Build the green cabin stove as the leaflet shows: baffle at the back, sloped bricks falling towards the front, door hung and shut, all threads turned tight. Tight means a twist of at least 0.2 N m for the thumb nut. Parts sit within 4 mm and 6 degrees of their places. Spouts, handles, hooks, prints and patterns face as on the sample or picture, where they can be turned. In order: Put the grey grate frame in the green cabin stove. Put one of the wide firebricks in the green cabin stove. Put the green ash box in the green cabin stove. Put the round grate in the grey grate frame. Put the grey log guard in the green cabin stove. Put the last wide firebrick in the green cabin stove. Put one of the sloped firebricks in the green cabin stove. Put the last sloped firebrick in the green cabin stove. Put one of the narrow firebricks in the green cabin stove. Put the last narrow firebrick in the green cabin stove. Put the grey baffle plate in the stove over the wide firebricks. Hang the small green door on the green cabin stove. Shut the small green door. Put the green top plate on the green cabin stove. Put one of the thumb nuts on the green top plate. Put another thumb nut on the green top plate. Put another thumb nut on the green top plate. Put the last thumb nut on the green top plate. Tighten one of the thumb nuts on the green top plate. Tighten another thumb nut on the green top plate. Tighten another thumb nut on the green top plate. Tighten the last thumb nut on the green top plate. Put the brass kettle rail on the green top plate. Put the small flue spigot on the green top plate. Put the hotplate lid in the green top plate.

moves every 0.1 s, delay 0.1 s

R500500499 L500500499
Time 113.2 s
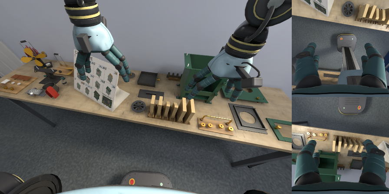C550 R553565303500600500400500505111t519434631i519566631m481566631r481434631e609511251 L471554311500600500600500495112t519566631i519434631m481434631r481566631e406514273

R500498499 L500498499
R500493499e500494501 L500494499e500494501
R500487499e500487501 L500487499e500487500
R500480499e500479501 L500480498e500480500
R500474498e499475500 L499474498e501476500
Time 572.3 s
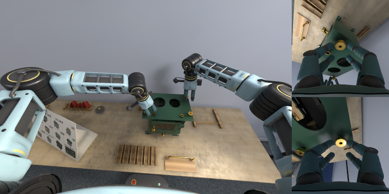C550 R568625350525597494526500597031t518476631i519524631m481523631r481477631e594562288 L505625325520597516438500578031t519523631i519476632m481477631r481523631e421557298

R498501505500448499500 L494501501501447499500
R498501503500466500500 L495501500501465500500
R498500501500483500500 L497500499500482500500
hold
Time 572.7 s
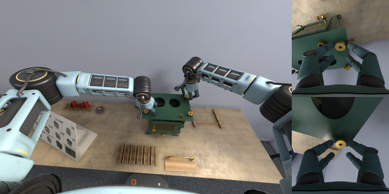C550 R567625352524596510463500593031t518476631i519524631m481523631r481477631e599561285 L503625327507597525403500525031t519523631i519476632m481477631r481523631e425558299

R499499499
L499500499
hold
hold
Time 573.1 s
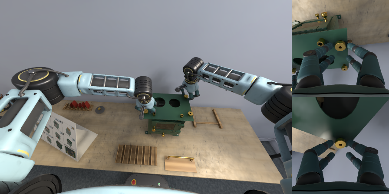C550 R567625352524596511458500591031t518476631i519524631m481523631r481477631e599561285 L502625327505597525402500520031t519523631i519476632m481477631r481523631e425558299

R500499499t500512500i500489500m500489500r500511500 L500500500t500488500i500513499m500512500r500488500
R501499500
Ri500489500m500489500r500511500 L500500500t500497500i500506499m500505499r500495499
Rt500506497i500489496m500491496r500510496 Lt500490495i500518492m500515493r500484493
R500500500500501500500t500517490i500473485m500478487r500523487 L500500500500501500500t500479488i500533480m500528482r500472482
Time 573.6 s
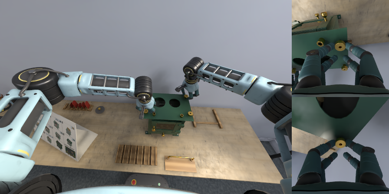C550 R568625353524596511458500591019t518483632i519519632m481514631r481486631e599561285 L502625327505597525402500520020t519518632i519481632m481486631r481514631e425558299

R500500499500502500500t500525485i500462475m500469478r500531478 L500500500500502500500t500473484i500541473m500534476r500466476e499497500
R500499498500507500500t500526485i500463475 L500499499500507500500i500540473m500527480r500474480e499495500
R501498497500514500500t500527485i500462474m500475481r500525481 L501499499501514500500t499472485i500542472m500528480r500472480
R501498496500526500500m500475481 L503499498501526500500
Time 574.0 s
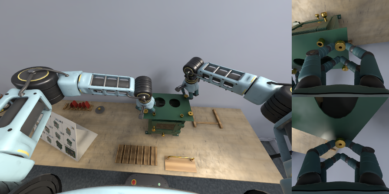C550 R568625352524597510461500592016t518484630i519516631m481505626r481495626e599561285 L503625327506597525403500523017t519516630i519483631m481495626r481505626e425558299

R501498494500538500500 L504499497500538500500
R500498493500551500500 L505499496500551500500
R500498491500561500500 L506499495500561500500
R498498491500566500500 L505499493501566500500
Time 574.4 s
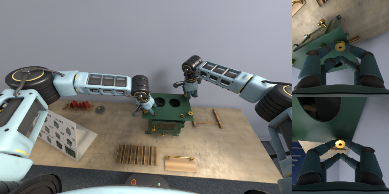C550 R568625351526597502492500600016t518484630i519516631m481505626r481495626e596562287 L504625326514597522415500552016t518516630i519483631m481495626r481505626e422557298

R496498491500568500500 L504499492501569500500
R495498492500569500500 L502499491501569500500
R493499493500569500500 L500499490500570500500
R492498494500569500500 L498499490500570500500
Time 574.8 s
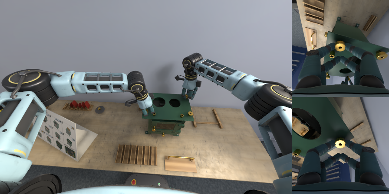C550 R567625348518597481572500570016t519484630i519516631m481505626r481495626e591564289 L506626323525597503486500599016t518516630i519483631m481495626r481505627e420559297

R491498495500569500500 L497499490500570500500
R491498497500569500500e506502497 L495499491501569500500
R491498499500569500500 L493499492501569499500
R491498501501569500500 L492499494500569499500i500542470r500472479
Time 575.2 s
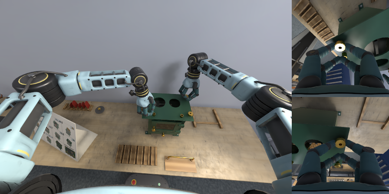C550 R564625346501597474600500505016t518484630i519516631m481505626r481495626e591565288 L505626320521597485555501583016t518516630i519483631m481495626r481505627e424561298

R492498503501569500500 L491499495500570500500
R493498504501569501500 L490499497500570500500
R494498505500569501500 L490499499500570500500
R495498506500570501500 L490499501500569500500
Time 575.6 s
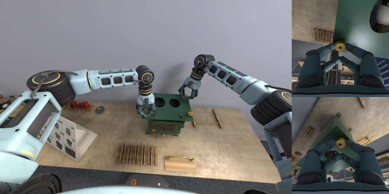C550 R560626348481597484564500423016t518484630i519516631m481505626r481495626e598567285 L502626318501597474600500505016t518516630i519483631m481495626r481505627e432562300

R497498507500570500500 L491499502500569500500e518492502
R498498507500569500500 L491499504500569500500e515490502
R500498507500568501500 L493499506500568500500
R502498506500562501500t500526486i500461473 L495499506500562500500
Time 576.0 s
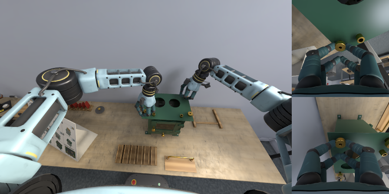C550 R559626351475597503486500401016t518484630i519517631m481505626r481495626e605568279 L498626320482597481572500430016t518516630i519483631m481495626r481505627e438559301

R502498504501553501500 L497499506500553500500
R501498502500535500500 L498499504500535499500
R500498500500518500500
hold
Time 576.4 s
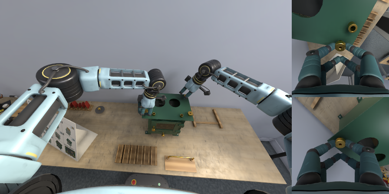C550 R561625354482597519430500429016t518484630i519516631m481505626r481495626e608567277 L497626322474596496515500401016t518516630i519483631m481495626r481505627e440557302

hold
hold
hold
R499499500500507500500 L498499500500507500500t501472486i499542471
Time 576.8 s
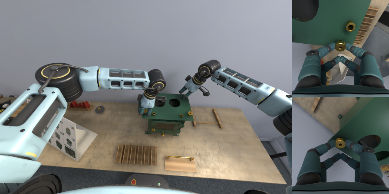C550 R561625354482597519426500433016t518484630i519516631m481505626r481495626e608567277 L497626322474597498509500400016t518516630i519484631m481495626r481505627e439557302

R500499500500515500500 L498499500500514500500i499542471
R500498500500520499500 L498499500500519500500i499542470
R501498500500522499500 L499499500500520500500i499542470
R501498500500522499500 L499499501500521499500i499542470
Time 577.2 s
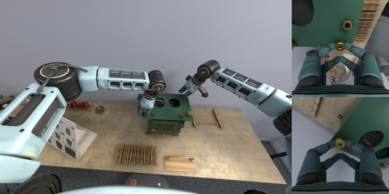C550 R561625354486597522416500446016t518484630i519516631m481505626r481495626e608567276 L497625323474596502493500400016t520516630i519483631m481495626r481505627e439556301

R501498500500522500500 L499499501500522499500
R501498500500522500500 L500499501500522500500
R501498500500522500500 L500499501500522500500
R501498500500521500500e497497503 L500499500500521500500
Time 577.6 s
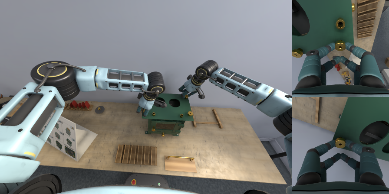C550 R562625355491597524406500466016t518484630i519516630m481505626r481495626e608567276 L497625324475597508471500404016t520516630i519483631m481495626r481505627e438555301

R501498500501520500500 L500499500500520500500
R501498500501519500500 L500499500500518500500
R501498499500518499500t501525487 L500499500500517500500
R501498499500517499500 L500499500500516500500
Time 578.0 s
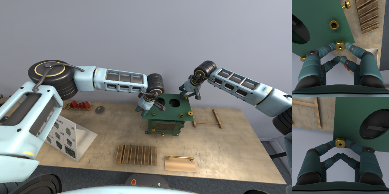C550 R563626355497596526400500492016t518484630i519516630m481505626r481495626e608567277 L498626325478596514447500415016t520516630i519483631m481495626r481505627e437554301

R501499499500515499500 L500499499499515500500
R501498499500513500500 L500499499500513500500
R500498499500511500500 L500500499500511500500
R500498499500508500500 L500499499500508500500
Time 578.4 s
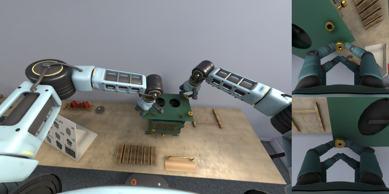C550 R564626355502597526400500507016t518483630i519516630m481505626r481495626e607567278 L498626325480597517435500424016t521515630i519483631m481495626r481505627e436554301

hold
hold
hold
R500499498500507500500 L499499499500506500500
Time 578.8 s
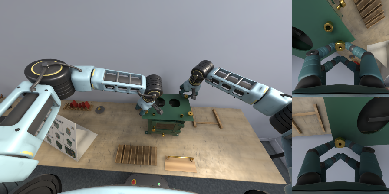C550 R564626355503597526401500513017t517483630i519516630m481505626r481495626e607567278 L498626325481596518430500428016t521516630i519483631m481495626r481505627e436553301

R500499497500512500500 L500500499500512500500
R501498497500515500500 L500500499500515500500t498473486
R501498497500515500500 L500499499500516499500
R501499498500514500500 L500499499500515500500
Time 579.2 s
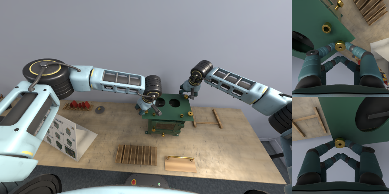C550 R565626355506597525403500524017t517483630i519516630m481505626r481495626e606567278 L499626326483597520423500437016t521516630i519483631m481495626r481505627e435553301

R500499498500513499500 L500499499500514500500
R500498498500511499500 L500499499500512500500
R500498498500510500500 L500500499500511500500
Ri499462473 Li501543469
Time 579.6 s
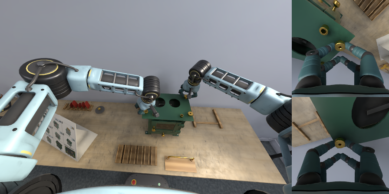C550 R565626354510597524407500537017t517482630i519516630m481505626r481495626e605567279 L499626326487597523414500449017t521516630i519483631m481495626r481505627e434553301

Rt502527486i499462473
Ri498462473
Ri498462473 L499499498i501543469
Ri498462473 Li501543469
Ri498462473 Li502543468
Ri498462473 Li502543468
Ri498462473 Li502543468
Ri498462473 Li502543468
Ri498462473 Li502543468
Ri498462473 Li502543468
Ri497462473 Li502543468
Ri497462473 Li502543468
Ri497462473 Li502543468
Ri497462473 Li503543468
Rt501514495i498478490m500486492r500514492 Lt499486495i502525488m500515491r500485491
Rt500499500i500500501m500501500r500501500 Lt500499500i500499500m500501500r500501500
Rt500498500i500502500m500502500r500498500 Lt500502500i500498500m500498500r500502500
R499498498500502500500t500496500i500504500m500504500r500496500 Lt500504500i500497500m500496500r500504500
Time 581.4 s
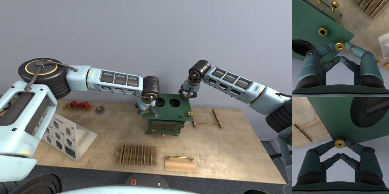C550 R565626354510597524408500540019t517482631i519517630m481506626r481495627e605568279 L499626326488597523412500452018t521516630i519482631m481494627r481506627e433553301

Rt501495500i500506500m500509502r500489502 Lt499508500i500495499m500489501r500510501
Rt501494500i500507500m500512503r500487503 Lt498508501i500495500m500487503r500513503
R499499499t502498500i500504500m500512503r500487503 Lt498504500i500497499m500487503r500513503
Rm500509502r500490502 Lt499501501i500499500m500491503r500509503
